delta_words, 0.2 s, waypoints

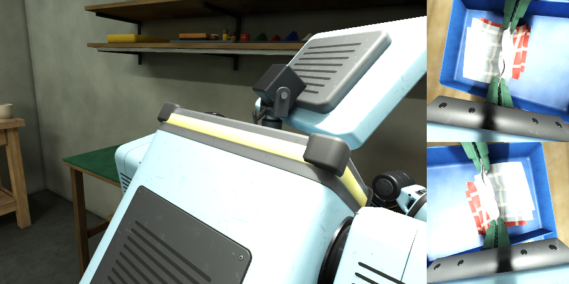R 436 455 703, -14 93 35, 48 -25 84, 3. L 327 454 763, 37 93 5, -49 24 -84, 3. Base. Camera 513, 1 27 96, 100 -5 0

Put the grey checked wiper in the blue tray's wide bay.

R left 6 down 12 near 9 tipaway 1 tipright 1 open 1 L left 6 down 13 near 9 tipaway 1 open 2 B500500500
